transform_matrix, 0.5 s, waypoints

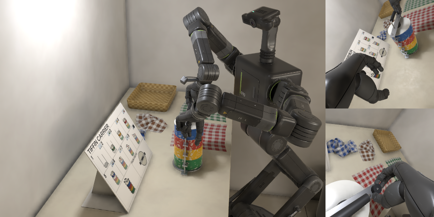R 325 -61 263, 0 0 -100, 5 -100 0, 18, tips 15 29 124, 23 62 125, 6 61 125, -10 42 56, -22 41 51. L 474 292 323, 0 0 -100, -18 98 0, 45, tips 15 -17 124, 24 -76 126, 6 -77 125, -10 -40 66, -22 -39 60. Base. Camera 901 1257 954, -28 -85 -44, -95 31 0
right matrix: 0.999 0.053 0.002 0.325 0.053 -0.999 -0.001 -0.061 0.002 0.001 -1.000 0.263; gripper: 0.018; thumb: 0.015 0.029 0.124; index: 0.023 0.062 0.125; middle: 0.006 0.061 0.125; ring: -0.010 0.042 0.056; little: -0.022 0.041 0.051
left matrix: -0.984 -0.176 -0.002 0.474 -0.176 0.984 -0.001 0.292 0.002 -0.001 -1.000 0.323; gripper: 0.045; thumb: 0.015 -0.017 0.124; index: 0.024 -0.076 0.126; middle: 0.006 -0.077 0.125; ring: -0.010 -0.040 0.066; little: -0.022 -0.039 0.060
base: 0.000 0.000 0.000

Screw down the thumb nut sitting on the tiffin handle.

right matrix: 1.000 -0.010 0.001 0.325 -0.010 -1.000 -0.002 -0.061 0.001 0.002 -1.000 0.263; gripper: 0.024; thumb: 0.014 0.025 0.125; index: 0.023 0.065 0.126; middle: 0.006 0.064 0.126; ring: -0.011 0.042 0.056; little: -0.021 0.041 0.051
left matrix: -0.984 -0.176 -0.001 0.474 -0.176 0.984 0.000 0.292 0.001 0.000 -1.000 0.323; thumb: 0.015 -0.016 0.124; index: 0.024 -0.077 0.126; middle: 0.007 -0.077 0.125; little: -0.021 -0.039 0.060
